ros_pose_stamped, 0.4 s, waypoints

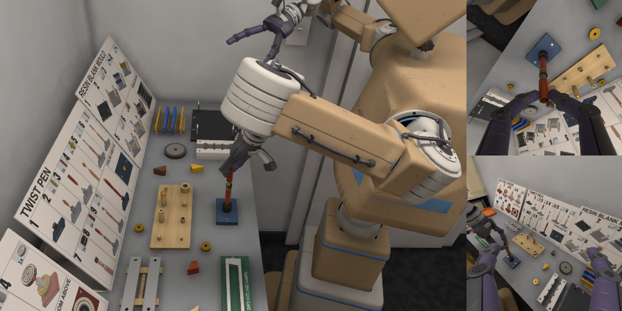R 400 -139 382, 55 70 -45, 80 -60 4, 126, tips 0 -74 146, 0 74 147. L 371 102 164, 33 -18 -93, 46 89 0, 10, tips 0 13 146, 0 -14 146. Base. Camera 231 809 784, 15 -77 -62, -97 -25 7
right_pose: {position: {x: 0.4003, y: -0.1392, z: 0.3820}, orientation: {x: -0.758, y: -0.389, z: -0.475, w: 0.219}}
right_gripper: {position: 0.1261}
right_thumb: {thumb_x: 0.0000, thumb_y: -0.0744, thumb_z: 0.1461}
right_index: {index_x: 0.0000, index_y: 0.0736, index_z: 0.1467}
left_pose: {position: {x: 0.3708, y: 0.1015, z: 0.1639}, orientation: {x: 0.234, y: 0.953, z: -0.047, w: 0.185}}
left_gripper: {position: 0.0103}
left_thumb: {thumb_x: 0.0000, thumb_y: 0.0133, thumb_z: 0.1461}
left_index: {index_x: 0.0000, index_y: -0.0136, index_z: 0.1464}
base: {forward: 0.0000, left: 0.0000, turn_left: 0.000}

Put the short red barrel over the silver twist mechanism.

right_pose: {position: {x: 0.4006, y: -0.1391, z: 0.3819}, orientation: {x: -0.759, y: -0.389, z: -0.474, w: 0.219}}
left_pose: {position: {x: 0.3708, y: 0.1013, z: 0.1611}, orientation: {x: 0.234, y: 0.953, z: -0.047, w: 0.185}}
left_gripper: {position: 0.0000}
left_thumb: {thumb_x: 0.0000, thumb_y: 0.0085, thumb_z: 0.1444}
left_index: {index_x: 0.0000, index_y: -0.0065, index_z: 0.1440}
